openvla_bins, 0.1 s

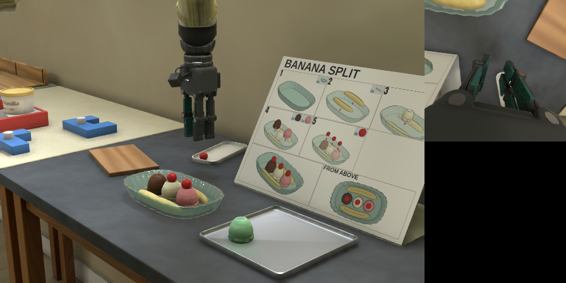R -30 -26 1397, 1 96 27, -51 -23 83, 30. Base. Camera 467, -1 -96 -28

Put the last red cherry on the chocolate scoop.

131 126 143 128 122 125 68 128 128 128
